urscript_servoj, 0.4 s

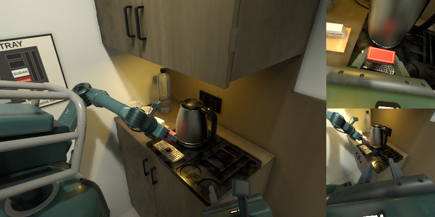R joints 87 89 -56 129 125 -44 -32, 394 -202 239, 55 77 -33, 83 -46 30, 46. L joints 118 49 -104 125 -115 81 85, 495 191 109, 69 10 -72, 13 -99 -1, 67. Torso joints 248. Base. Camera 125 -399 629, 45 75 -49, 84 -53 -5
servoj([1.5173, 1.5574, -0.9806, 2.2540, 2.1767, -0.7677, -0.5667]) # right
rq_move(148) # right
servoj([2.0658, 0.8566, -1.8190, 2.1750, -2.0034, 1.4115, 1.4838]) # left
rq_move(100) # left
set_torso([0.248])
set_base([0.000, 0.000, 0.0000])

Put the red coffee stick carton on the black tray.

servoj([2.0157, 0.5385, -1.8018, 2.0084, -2.0055, 1.4241, 1.6203]) # left
rq_move(105) # left
